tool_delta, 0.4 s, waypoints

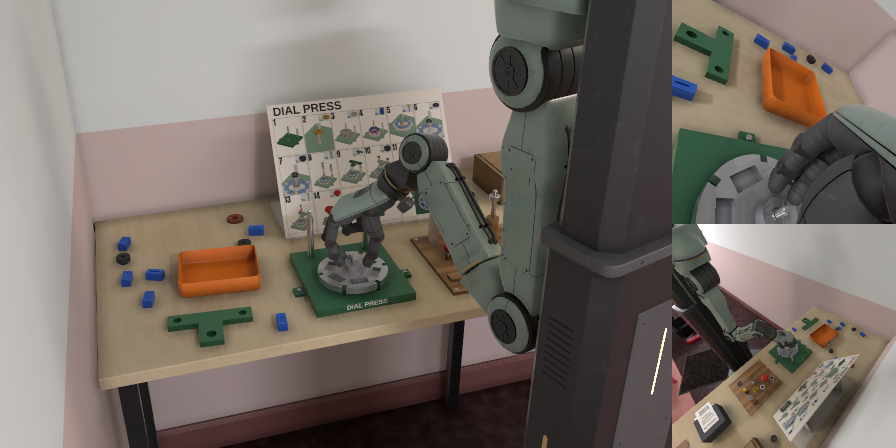R 24 742 1251, -1 100 3, -96 -2 27, 33, tips 19 29 148, 31 80 149, 7 82 150, -13 52 68. Base. Camera 1588, -1 47 88, 100 1 0

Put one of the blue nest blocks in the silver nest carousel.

R499500494500500499499t500501500i500502500m501500499r500497510 B500500500
